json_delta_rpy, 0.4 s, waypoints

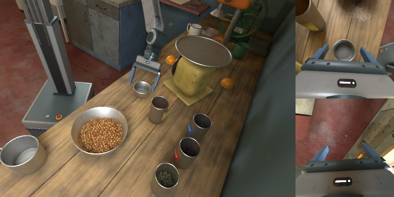R 724 -239 225, 0 0 -100, 0 100 0, 110. L 434 665 59, 46 -21 -87, -41 -91 0, 104. Camera 999 625 576, -68 9 -73, 0 99 12

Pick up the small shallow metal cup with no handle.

{"right": {"position": {"x": 1.2, "y": 0.2, "z": -0.5}}, "left": {"position": {"x": -1.7, "y": 0.2, "z": -24.5}, "rotation": {"roll": 0.0, "pitch": 0.1, "yaw": 0.2}}}
